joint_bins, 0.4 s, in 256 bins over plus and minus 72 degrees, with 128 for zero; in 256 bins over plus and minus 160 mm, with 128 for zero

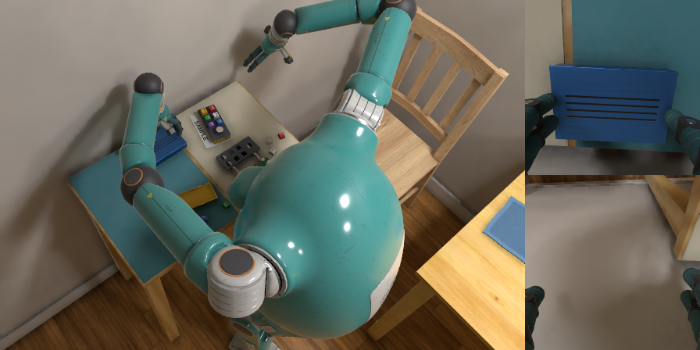R joints 27 103 -37 113 -112 54 144, 418 -527 93, 35 -24 -91, 31 94 -13, 126, tips 0 -75 145, 12 74 146, -12 74 146. L joints 89 6 -64 49 -109 89 131, 516 -92 48, 0 0 -100, 30 95 0, 103, tips 0 59 147, 12 -61 148, -12 -61 148. Torso joints 471. Base. Camera -101 486 1249, 22 -46 -86, -85 -52 7

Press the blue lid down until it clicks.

128 128 128 128 128 128 128 255 128 128 128 128 128 128 128 128 128 128 127 128 127 128 128 128 162 128 124 127 128 133 128 128 133 128 128 128 128 128
